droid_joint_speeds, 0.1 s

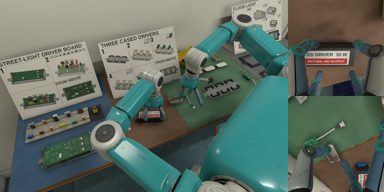R joints 94 52 -77 122 93 -84 9, 384 -130 89, 8 -1 -100, 17 98 1, 31, tips 0 -22 123, 96 0 109, 0 22 123, -96 0 109. L joints 85 28 -68 92 -95 94 -11, 446 38 48, -1 0 -100, -1 -100 0, 89, tips 0 51 123, 51 0 123, 0 -51 123, -51 0 123. Torso joints 341. Base. Camera 96 412 713, 51 -46 -73, -71 -70 -5

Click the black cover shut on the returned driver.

[0.00, 0.00, 0.00, -0.01, 0.00, 0.00, 0.00, 0.75, 0.000, 0.000, 0.000, 0.000, 0.000, 0.000, 0.000, 0.000, 0.000, 0.000, 0.000, 0.000, 0.27, 0.18, 0.27, -0.04, 0.32, 0.31, -0.10, 0.21, 0.000, 0.000, 0.000, 0.000, 0.000, 0.000, 0.000, 0.000, 0.000, 0.000, 0.000, 0.000, -0.001, 0.000, 0.000, 0.00]
